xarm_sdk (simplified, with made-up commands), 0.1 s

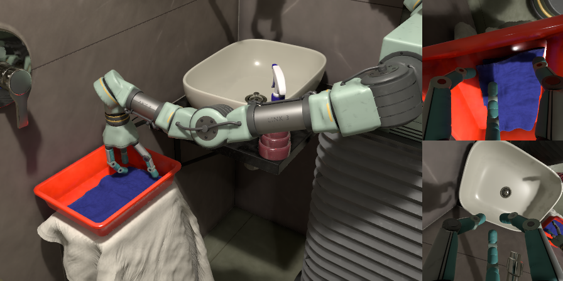R 591 -199 1097, 0 0 -100, 0 100 0, 30, tips 0 -23 147, 20 12 147, -20 12 147. L 640 376 725, -2 -2 -100, -94 -34 2, 71, tips 0 83 146, 37 -21 147, -4 -2 144. Camera -185 1056 1482, 52 -66 -54, -79 -61 -1
right.set_servo_cartesian([591.4, -198.6, 1097.0, -180.0, -0.1, 179.9])
right.set_gripper_position(181)
right.move_thumb(0.0, -23.1, 146.7)
right.move_index(20.0, 11.5, 146.5)
right.move_middle(-20.0, 11.5, 146.5)
left.set_servo_cartesian([639.9, 376.3, 725.3, 178.6, -0.7, -70.0])
left.set_gripper_position(423)
left.move_thumb(0.0, 83.4, 145.7)
left.move_index(36.8, -21.2, 146.5)
left.move_middle(-3.7, -1.6, 144.3)

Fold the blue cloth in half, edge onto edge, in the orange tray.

right.set_servo_cartesian([591.2, -198.7, 1097.2, -180.0, 0.0, 179.9])
right.set_gripper_position(182)
right.move_thumb(0.0, -22.9, 147.0)
right.move_index(20.0, 12.0, 147.2)
right.move_middle(-20.0, 12.0, 147.2)
left.set_servo_cartesian([619.0, 376.8, 734.2, 180.6, -0.6, -62.5])
left.set_gripper_position(426)
left.move_thumb(0.0, 83.7, 145.6)
left.move_index(37.3, -21.7, 146.5)
left.move_middle(-4.0, -1.7, 144.4)
